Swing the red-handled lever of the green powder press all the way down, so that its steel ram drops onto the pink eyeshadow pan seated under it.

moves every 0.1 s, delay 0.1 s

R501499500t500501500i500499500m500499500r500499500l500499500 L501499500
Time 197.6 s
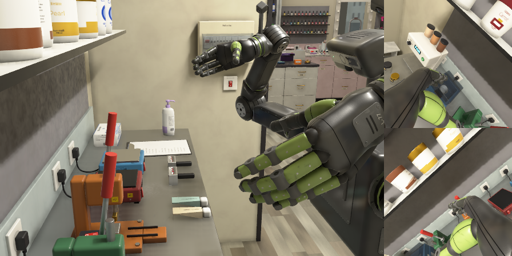C517 R513530497457528414412510547096t515488623i521606624m504606625r487607622l472604602e548576571 L521539357427543552547476585096t515512623i521394624m504394625r487393622l472396602e595572314

R495501496502499501500t500512501i500488501m500488500r500488500l500491505
R487504490505496502500t500511501i500487501l500492504
R478507482508494504500t500514501i500487501m500488500r500489500
R471510477510492505500t500513500i500488500m500488500r500488500l501490503
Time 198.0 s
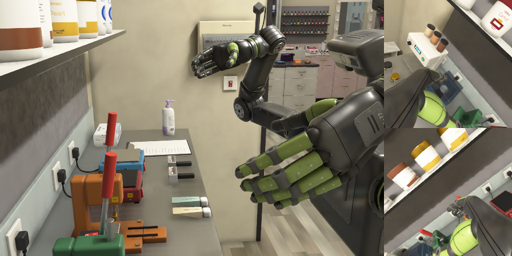C517 R509531494460531414410506544081t515499624i521593625m504596625r487596622l472596607e546576569 L521539357427543552547476585096t515512623i521394624m504394625r487393622l472396602e595572314

R466512472512491506500t500511500i500490500m500488500r500488500l500494502
R464514469513490506500t500505500i500498500m500499500r500493500l500495501
R464515467514489507500t501517499i500492500m500496500r500496500l499498499
R465515466514489507500t500506500i500497500m500498500l499500499
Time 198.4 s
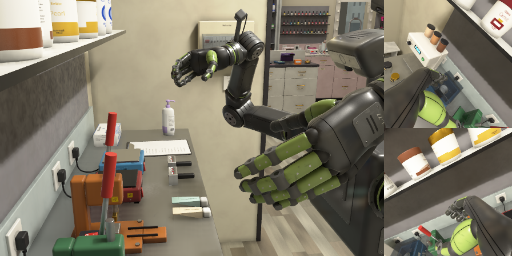C517 R495537481469544416405491530060t515510624i521584626m504586625r488584622l473584610e537579563 L521539357427543552546476585096t515512623i521394624m504394625r487393622l472396602e595572314

R466516466514490507500t501513498i500491499m500493499r500499500 L501499501
R467517465514490507500t499493500i500503500m500498500
R468517465514489507500
R469518465514489507500t499491501
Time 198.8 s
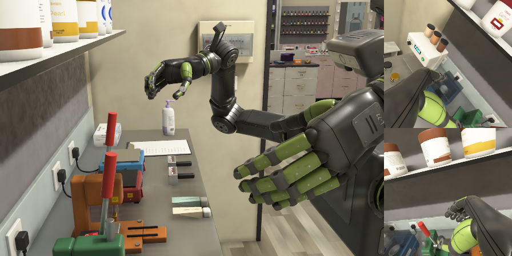C517 R480545466477559422403477511047t515518624i521579626m504581625r488583622l472585609e527581552 L520539357427543552546476585096t515512623i521394624m504394625r487393622l472396602e595572314

R470519464514490507500
R472520464513490507500
R475519465513490507500
R479518468512491507500
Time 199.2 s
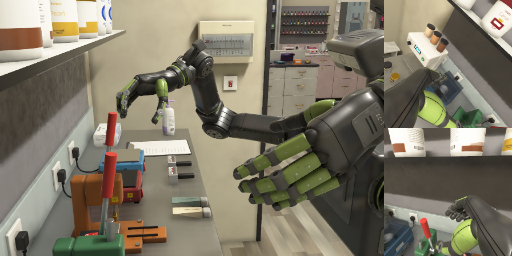C517 R467555451483572433406467489055t515512624i521582626m504582625r488583622l472585609e518582540 L520539357427543552546476585096t515512623i521394624m504394625r487393622l472396602e595572314

R483516472510492506500
R486514477508493504500
R490511482506495503500
R494507487505497503500
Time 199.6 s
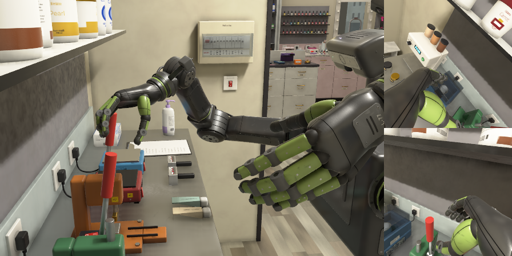C517 R460562439485580442411464473056t515512624i521582626m504582625r488583622l472585609e514582529 L520539357427543552546476585096t515512623i521394624m504394625r487393622l472396602e595572314

R497504493503498502500
hold
hold
hold
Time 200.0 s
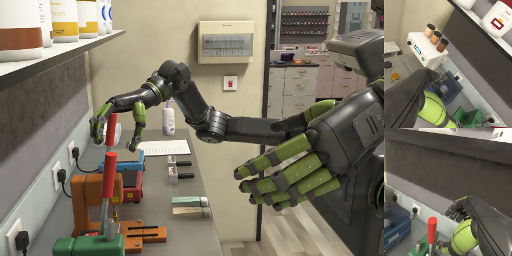C517 R458564436484582445412463469056t515512624i521582626m504582625r488583622l472585609e513582526 L520539357427543552547476585096t515512623i521394624m504394625r487393622l472396602e595572314

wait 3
R502498502
R502497503
hold
hold
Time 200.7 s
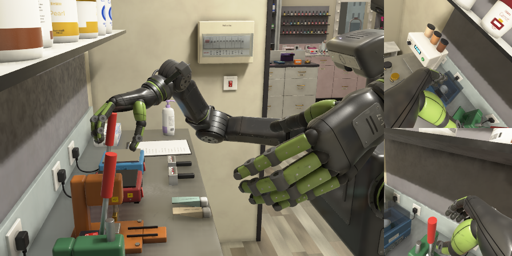C517 R459564436484582445412463469056t515512624i521582626m504582625r488583622l472585609e513582526 L520539357427543552547476585096t515512623i521394624m504394625r487393622l472396602e595572314

R501499501
R501501499
R502508492e499502498
R503516485
R502520479
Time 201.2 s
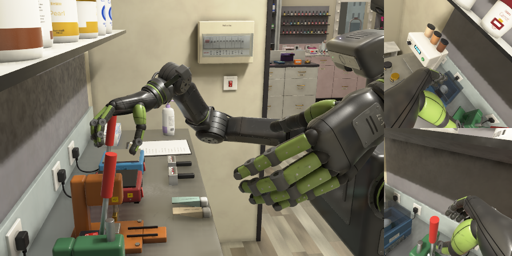C517 R459566434484582445412463469056t515512624i521582626m504582625r488583622l472585609e512582526 L520539357427543552546476585096t515512623i521394624m504394625r487393622l472396602e595572314

R502522476
R504519480
R509514486
R517509496499499501500
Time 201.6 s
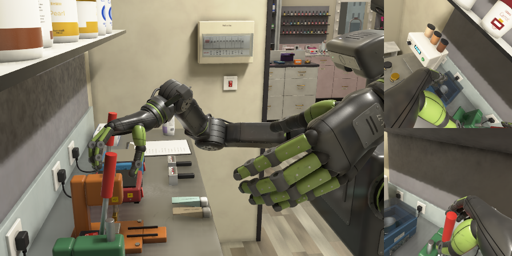C517 R460575425484582445412463469056t515512624i521582626m504582625r488583622l472585609e511586521 L520539357427543552546476585096t515512623i521394624m504394625r487393622l472396602e594572314

R526506503497497502500
R533509507496494503500
R536513507495493503500i500499500
R538518507495492503500
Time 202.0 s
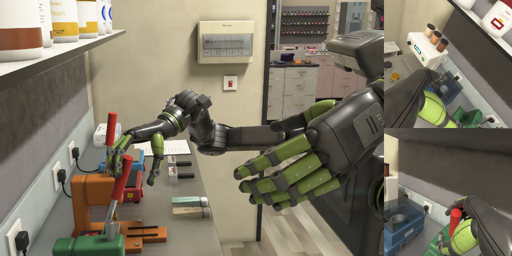C517 R469578425485580441415459467057t515512624i521583626m504583626r488583622l472585609e513592525 L520539357427543552547476585096t515512623i521394624m504394625r487393622l472396602e594572314

R539523506494491503500e515526524
R537527506494491503500r500498500
R534531506494491502500m500497499
R529533505494491502500r500497500
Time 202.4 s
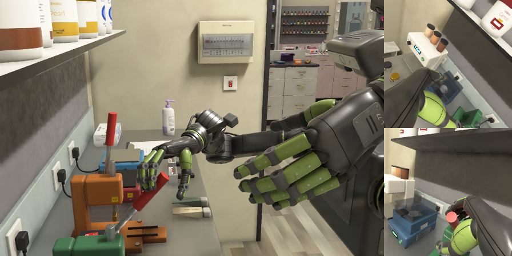C517 R485587427488574433422452461056t515511625i521582626m504584626r487585622l472585609e519603535 L520539357427543552547476585096t515512623i521394624m504394625r487393622l472396602e594572314

R525533504495492502500r500496500
R520532503496492501500r500495500
R516530502496493501500
R512527502497495500500m500501501r501494500
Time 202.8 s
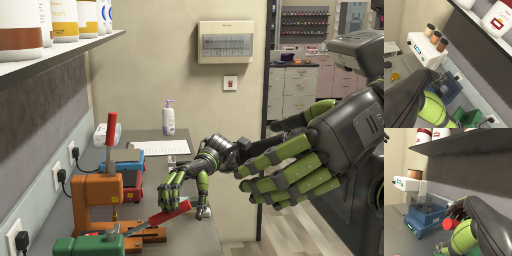C517 R496601429494567426429445456055t515511625i521582626m504581625r487585622l472585609e529615543 L520539357427543552547476585096t515512623i521394624m504394625r487393622l472396602e595572314

R509524502 L501499501
R507520501r501493500
R506517500500499499500
R505517500r499489500
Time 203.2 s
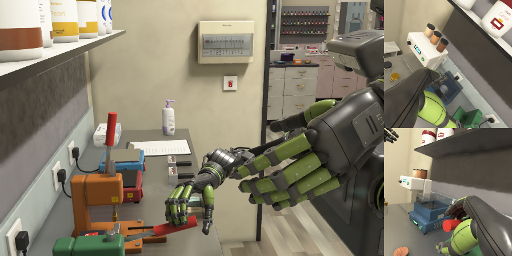C517 R500609429495565424431443455056t515511625i521582626m504582626r488588621l472585609e535621546 L520539357427543552547476585096t515512623i521394624m504394625r487393622l472396602e595572314

R504516501r499485500
hold
R501512500m500498499r498481500l501497500
Rr498479500l501495501
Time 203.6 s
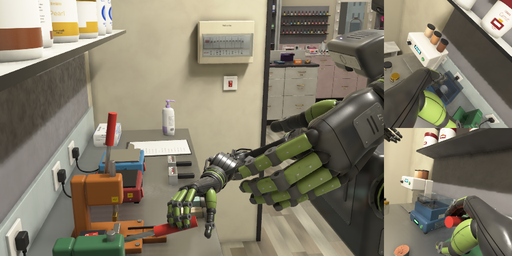C517 R501611429494564423433441455057t515511625i521582626m504584626r489595621l472588609e537623547 L521539357427543552547476585096t515512623i521394624m504394625r487393622l472396602e595572314

Rr498477499
R500508500m499497499r498475499l501494501
R496497500r498473498
R491484499502501495500m499497500r498472498l501494501
R485470499504505495500r499471497e477477489
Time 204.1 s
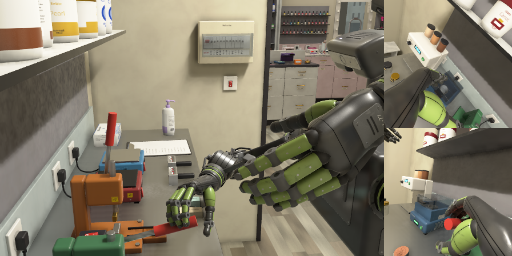C517 R500609429496565424433442454056t515511625i521582626m504582625r488588621l472583609e535621546 L521539357427543552546476585096t515512623i521394624m504394625r487393622l472396602e595572314

R480459500505508495500m500501501r500477496l500501500
R475457499506510496500r500487497l500503500
R471460497507510496500m501501500r500494498
R467462495507510496500r500498499
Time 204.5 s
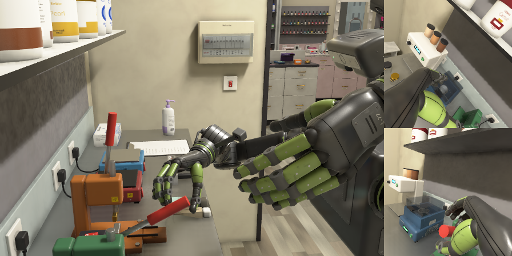C517 R490593428491571430425449458055t515512625i521582626m503582626r487565618l473584610e525611540 L520539357427543552547476585096t515512623i521394624m504394625r487393622l472396602e594571314

R465466495506510496500t500493500i500507500m500507500r499511503l500507499
R464472495506510496500t500489500i500511500m500511500r499512503l500510498
R464477495506509496500m500510500r499513503
R467483496505507497500r500510502
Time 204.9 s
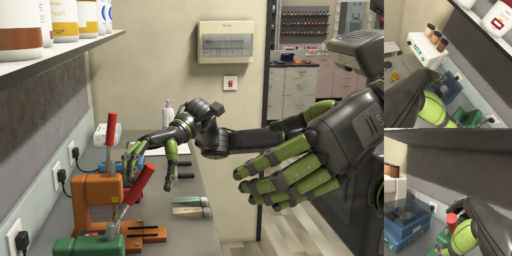C517 R475581426486578439417457464071t515504625i521591626m504590626r486576621l472593608e515597530 L520539357427543552546476585096t515512623i521394624m504394625r487393622l472396602e595572314

R470487497504506498500r500509501l500502499
R477488501503505498500r501510500
R483486507r501510500
R491481518501502500500r501508499
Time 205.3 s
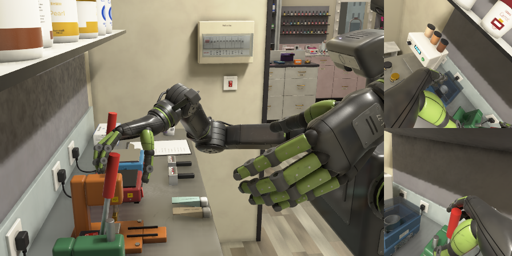C517 R464576425485582444413462468078t515501625i521594626m504593625r486587622l472593608e512589522 L520539357427543552546476585096t515512623i521394624m504394625r487393622l472396602e595572314

R498475528r501503499e504485517
R505470536
R510467539
R515469536
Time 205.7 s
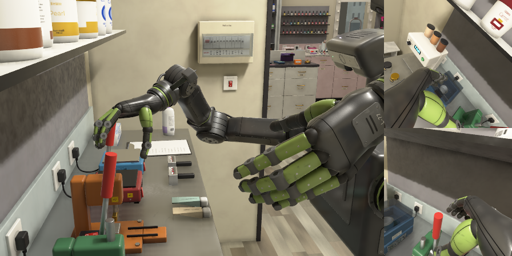C517 R462565437484582445412463470078t515501625i521593626m504593625r488594621l473593608e513583527 L520539357427543552547476585096t515512623i521394624m504394625r487393622l472396602e595571314

R518472531
R517480524
R514487517
R508494509
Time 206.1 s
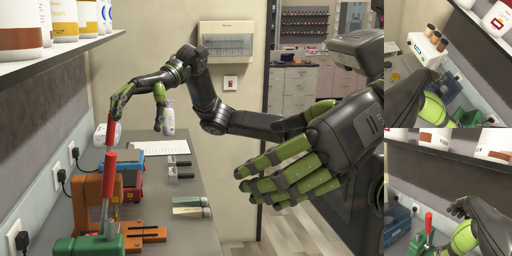C517 R469555449484582445412463469078t515501625i521593626m504593625r488594621l473593608e516578535 L520539357427543552547476585096t515512623i521394624m504394625r487393622l472396602e595572314

R503497503
hold
hold
hold
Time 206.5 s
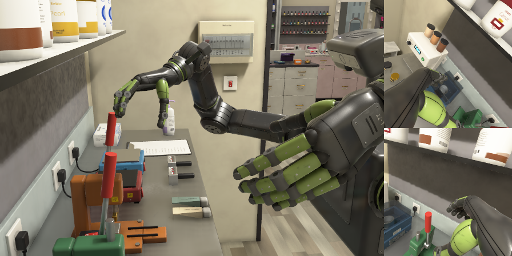C517 R470554450484582445412463469078t515501625i521593626m504593625r488594621l473593608e517577537 L520539357427543552547476585096t515512623i521394624m504394625r487393622l472396602e595572314

hold
hold
hold
hold
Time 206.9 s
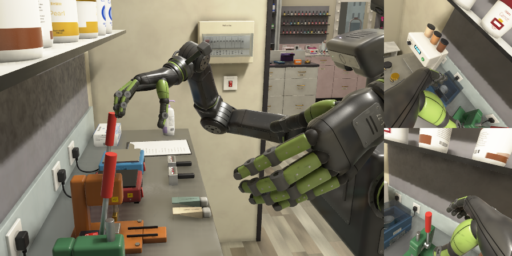C517 R470554450484582445412463469078t515501625i521593626m504593625r488594621l473593608e517577537 L520539357427543552547476585096t515512623i521394624m504394625r487393622l472396602e595572314

hold
hold
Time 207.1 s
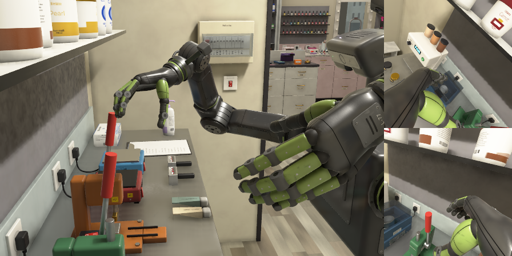C517 R470554450484582445412463469078t515501625i521593626m504593625r488594621l473593608e517577537 L520539357427543552547476585096t515512623i521394624m504394625r487393622l472396602e595572314

hold
hold
hold
hold
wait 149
done
